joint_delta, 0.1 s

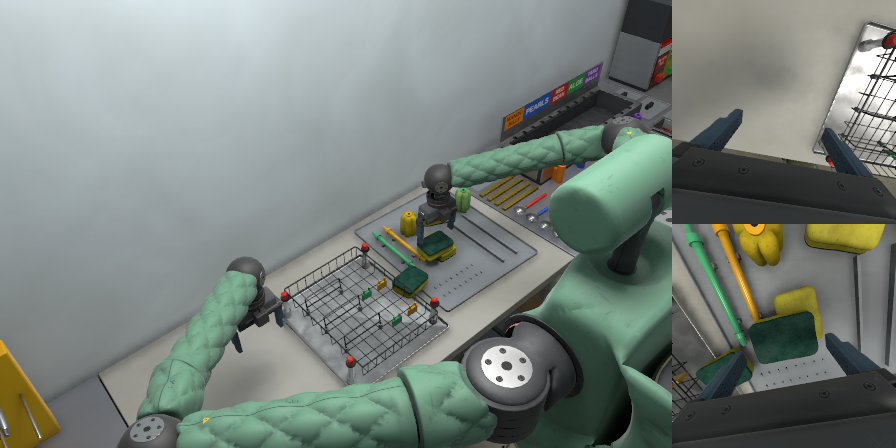R joints 75 54 -94 105 77 -76 59, 735 -292 910, 0 1 -100, -10 -100 -1, 110. L joints 92 65 -105 114 85 -77 50, 682 375 1008, 0 0 -100, 1 -100 0, 110. Torso joints 788. Base. Camera -216 740 2171, 62 -43 -66, -61 -79 -6

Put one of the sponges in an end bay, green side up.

R499496497498493497507501 B500500500
